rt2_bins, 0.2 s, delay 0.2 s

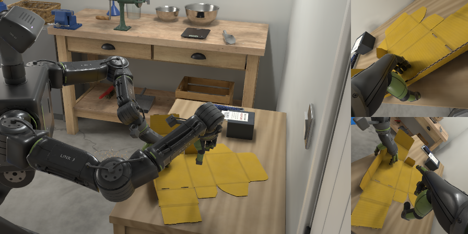R 563 -180 171, -2 -2 -100, 20 98 -2, 62, tips 16 17 107, 27 144 97, 6 44 74, -10 40 66, -21 39 60. L 454 27 20, -6 -3 -100, -100 4 6, 72, tips 15 -1 124, 21 -89 126, 3 -88 124, -13 -84 122, -26 -83 111. Base. Camera 307 -1212 871, 15 87 -47, 99 -16 3

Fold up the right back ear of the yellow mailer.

0 132 130 88 128 128 128 92 128 128 128 128 128 128 128 128 128 128 128 128 128 128 128 128 128 128 128 128 128 68 128 128 128 128 128 128 128 128 128 128 128 128 128 128 128 128 128 128
